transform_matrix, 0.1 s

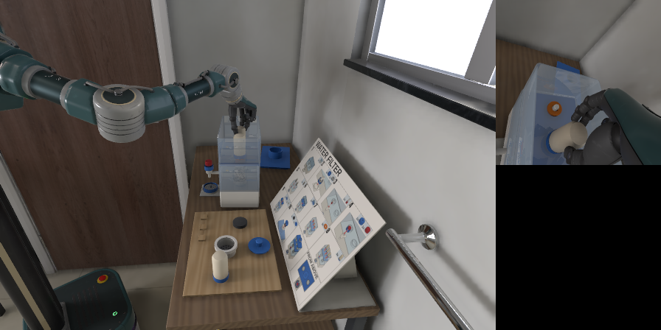R 668 -295 264, 0 0 -100, 92 38 0, 35, tips 14 22 124, 24 72 125, 6 73 125, -10 40 65, -21 39 58. Base. Camera 138 -1043 628, 53 70 -49, 80 -60 0
matrix: -0.385 0.923 -0.005 0.668 0.923 0.385 -0.001 -0.295 0.001 -0.005 -1.000 0.264; gripper: 0.035; thumb: 0.014 0.022 0.124; index: 0.024 0.072 0.125; middle: 0.006 0.073 0.125; ring: -0.010 0.040 0.065; little: -0.021 0.039 0.058
base: 0.000 0.000 0.000

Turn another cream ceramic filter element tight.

matrix: -0.002 1.000 -0.006 0.668 1.000 0.002 0.002 -0.295 0.002 -0.006 -1.000 0.264; gripper: 0.019; thumb: 0.015 0.034 0.121; index: 0.023 0.068 0.124; middle: 0.006 0.067 0.123; ring: -0.010 0.040 0.062; little: -0.020 0.039 0.055
